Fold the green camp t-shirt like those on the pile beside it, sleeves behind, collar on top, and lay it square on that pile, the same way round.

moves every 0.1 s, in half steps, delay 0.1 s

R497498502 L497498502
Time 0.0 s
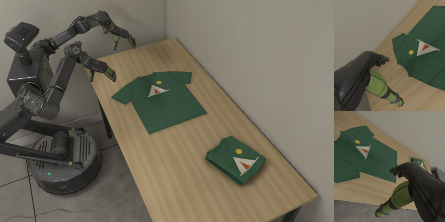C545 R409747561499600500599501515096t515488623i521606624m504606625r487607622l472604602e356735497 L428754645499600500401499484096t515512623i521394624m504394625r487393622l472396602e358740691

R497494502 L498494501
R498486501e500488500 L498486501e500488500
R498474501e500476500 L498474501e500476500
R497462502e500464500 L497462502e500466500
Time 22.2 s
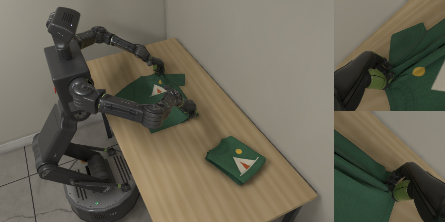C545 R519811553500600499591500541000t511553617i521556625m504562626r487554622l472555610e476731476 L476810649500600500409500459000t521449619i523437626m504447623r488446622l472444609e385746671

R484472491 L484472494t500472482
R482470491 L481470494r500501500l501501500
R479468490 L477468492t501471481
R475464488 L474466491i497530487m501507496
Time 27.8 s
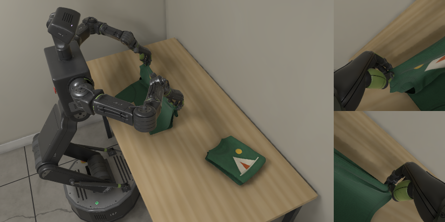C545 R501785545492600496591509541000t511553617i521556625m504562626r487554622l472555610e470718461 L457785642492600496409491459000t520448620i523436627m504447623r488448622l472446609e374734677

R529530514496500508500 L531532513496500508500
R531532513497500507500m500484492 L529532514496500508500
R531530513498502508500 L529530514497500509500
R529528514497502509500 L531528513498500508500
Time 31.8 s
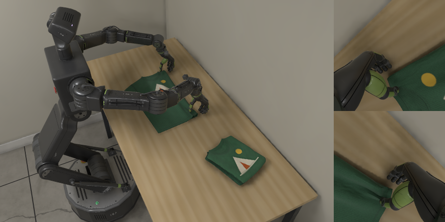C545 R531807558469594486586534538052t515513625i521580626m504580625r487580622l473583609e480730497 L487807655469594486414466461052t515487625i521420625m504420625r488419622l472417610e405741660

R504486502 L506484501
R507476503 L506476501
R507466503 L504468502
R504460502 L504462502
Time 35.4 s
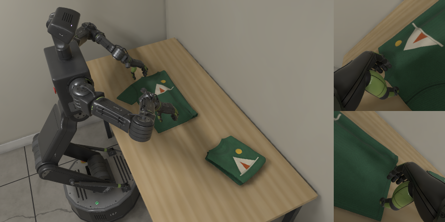C545 R489802537500600499591500541052t515513625i521580626m504580626r487580622l473583609e466726455 L446802632500600500409500459052t515487625i521420625m504420625r488419622l472417610e369743676

R497526499 L497528499
R499518498 L498520501
R499514498 L498514501
R497510499 L497510499
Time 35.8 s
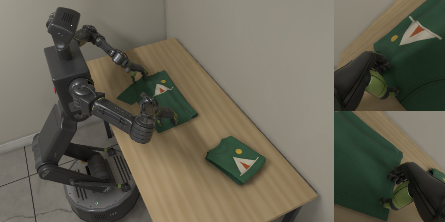C545 R489809537500600499591500541052t515513625i521580626m504580626r487580622l473583609e466730456 L446809632500600500409500459052t515487625i521420625m504420625r488419622l472417610e369746675

R498508501e505500507 L499506498
R500506500e505496507 L499504498
R500502500
L497502499
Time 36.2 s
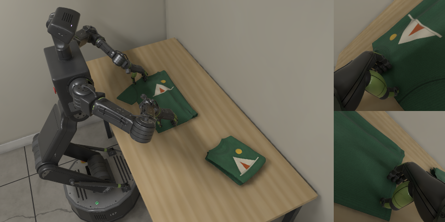C545 R489811537500600499591500541052t515513625i521580626m504580625r487580622l473583609e467730457 L446811632501600500409500459052t515487625i521420625m504420625r488419622l472417610e369747675

hold
Rt500501500
Lm500499500
hold
Lt501500500
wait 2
Rt500501499
hold
Ri500500499m500501499
hold
R500496500
R500486500
R501478502t500500501i500500501m500500501
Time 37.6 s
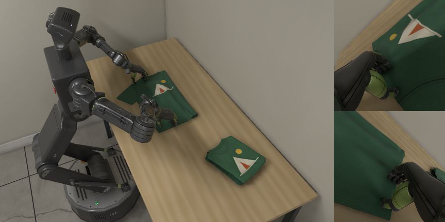C545 R489811537500600499591500541052t515514624i521580625m504581624r487580622l473583609e467730457 L446811632500600500409500459052t515487624i521419625m504420625r488419622l472417610e369747675

R509478506
R516486509 Li500501501
R517496510 Li500501500
R513506508 Lm500499501
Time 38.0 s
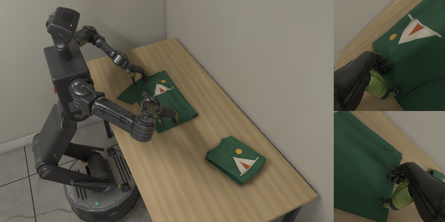C545 R491807538500600499591500541052t515514625i521580626m504581625r487580622l473583609e467728457 L446811632500600500409500459052t515487624i521420625m504420625r488419622l472417610e369747675

R508512504 Lt501499500
R501514502
R499512498 Li500499500
R499508498
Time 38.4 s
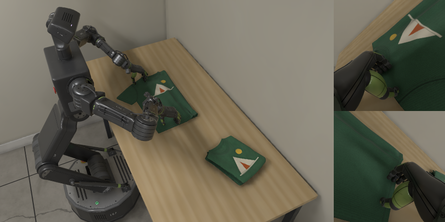C545 R493810539500600499591500541052t515514625i521580626m504581625r487580622l473583609e468730459 L446811632501600500409500459052t515487624i521420625m504420625r488419622l472417610e369747675

hold
Rt500499500
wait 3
Rt500501500i500499500r500496500l500496500 Lm500501500r500505500l500504500
Rt500508499i500495499m500498499r500494500l500494500 L500502500t501491499i500504500m500503499r500506500l500506500
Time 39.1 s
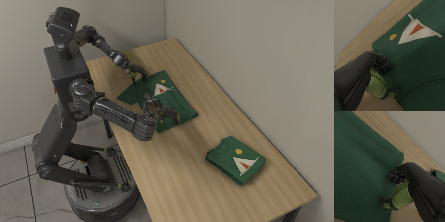C545 R493811539500600499591500541052t515513625i521580626m504581625r487580622l473583609e468730459 L446811632501600500409501459052t515487624i521420625m504420626r488419622l472417610e369747675

R501500502t501518497i500491499m500495499 L501502502t501482497i500509499m500505499
Rt502530493i500485497m500491498r500497500l500497500 L501502502t502470493i500516497m500509498r500503500l500503500
R501498502t503534489i500481496m500488498r500496500l500496500 L501502502t503465489i499520496m500512498r500504500l500504500
R503498501t502521493m500490499r500494500l500494500 L501500502t502477493m500510499r500506500l500506500
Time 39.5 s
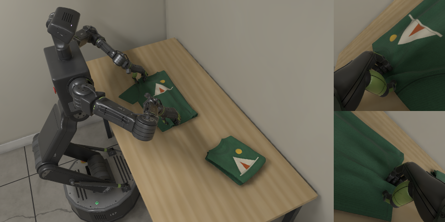C545 R494811539500600499591500541020t516536620i521568624m504574624r488574622l473576609e468730459 L446811632500600500409500459020t517464620i521431624m504427624r488425622l472423610e369747675

Rt500504500i500494500m500493500r500492500l500492500 Lt500495499i500507499m500507500r500508500l500508500
R501498502t499493504i500498501r500492500l500492500 L503498501t499505504i500504501m500504501r500509500l500509500
R501498502t499492504i500499501m500499501r500494500l500494500 Lt499507504i500502501
R504498502t499490504i500502501m500501501r500498500l500498500 L503500501t499509504i500499501m500500501r500502500l500502500
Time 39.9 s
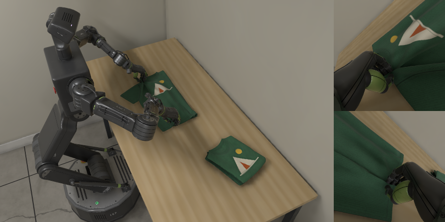C545 R494811539500600499591500541004t517544619i521560623m504565623r488565622l472567609e469730460 L447811633500600500409500459004t517456619i520439624m504436624r488435622l472433610e369747675

Rt499488504i500505502r500502500l500502500 L501500502t499512504i501496501m500498501r500498500l501498500
R503498501t499487503i500507501m500502501r500504500l500504500 L501500502t499514503i501494501m500496501r500496500l501496500e507494500
R501498502t499492502i500503501m500500501r500501500l500501500 L502500503t499509502i500496501m500498501r500498500l500498500
R501498502m500499501 L504500502t499505501i500497501m500499501
